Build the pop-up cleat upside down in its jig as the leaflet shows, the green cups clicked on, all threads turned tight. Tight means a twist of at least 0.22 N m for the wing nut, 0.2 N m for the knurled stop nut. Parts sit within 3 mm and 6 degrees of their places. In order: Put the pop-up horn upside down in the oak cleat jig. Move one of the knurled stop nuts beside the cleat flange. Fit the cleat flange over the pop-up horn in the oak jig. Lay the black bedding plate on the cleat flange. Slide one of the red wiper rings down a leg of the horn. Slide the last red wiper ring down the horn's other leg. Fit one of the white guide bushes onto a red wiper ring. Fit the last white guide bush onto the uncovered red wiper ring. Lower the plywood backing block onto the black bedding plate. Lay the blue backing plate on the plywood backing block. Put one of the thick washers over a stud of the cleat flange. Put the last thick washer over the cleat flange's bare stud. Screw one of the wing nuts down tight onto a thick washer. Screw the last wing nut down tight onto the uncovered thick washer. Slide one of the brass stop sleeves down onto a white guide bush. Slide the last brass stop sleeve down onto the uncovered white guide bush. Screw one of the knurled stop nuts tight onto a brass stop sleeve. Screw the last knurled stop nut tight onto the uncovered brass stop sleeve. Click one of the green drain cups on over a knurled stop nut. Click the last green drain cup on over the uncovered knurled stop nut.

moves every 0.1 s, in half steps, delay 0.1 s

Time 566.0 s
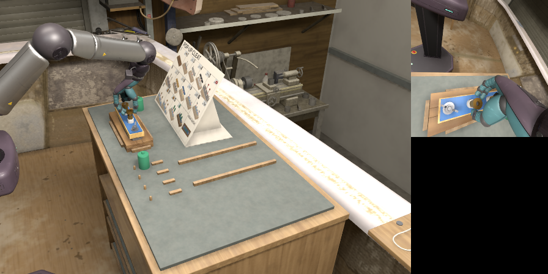C531 R431666572517598496405518524030t515524624i524569626m506569625r490540566l478539559e398581506

R500498497500506500500t500499500i500494500m500495500
R499500498501512502500t500499500i500494500m500495500
R499500498500532500500i500499500m500495500
R500500500502554499500t500505499i500498499m500499499
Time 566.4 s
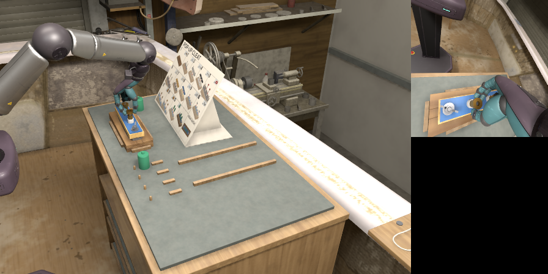C531 R431666572516599495405517528022t515525625i524562626m506563626r490540566l478539559e398581506

R503500500502588499500t501510498i499496498m500498498r500500498l501500499
R503498500502616499500t501513497i499494498m500496498r500500497l501501497
R503498500500636500500t501510498i499495498
R503498500500644500500r500500497l501500497
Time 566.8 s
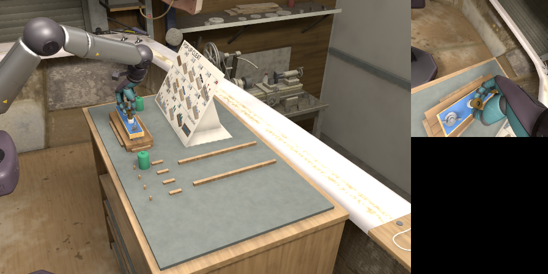C531 R431667572513598488428518567020t515528624i524561625m507563625r490540564l479540557e394576503

R504498499500648500500t502510498m499495498r500500497l500500498e416434500
R504498499502648499500i499495499l500500498
R505498496502648499500r500500497l500500498
R504498495502648499500l500501498
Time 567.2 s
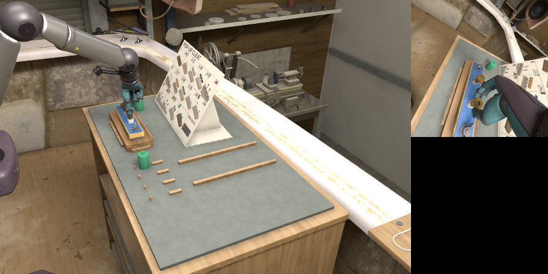C531 R431667573500598482498518598019t515528624i524561625m506563625r491540561l479540554e383566502

R504498495502644499500r500501497l500501498
R502498493500638497500
R501498494500632497500
R501498494499630498500i499494498m500494498r499501499l500501499
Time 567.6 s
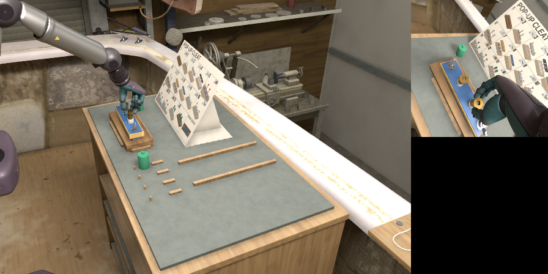C531 R431667572489598486561518577019t515528624i524562626m506564625r491541558l479541552e367560510

R500498493499632498500
R500500493499636498500
R498498491498642497500r500501499e414552623
R497498492496646498500
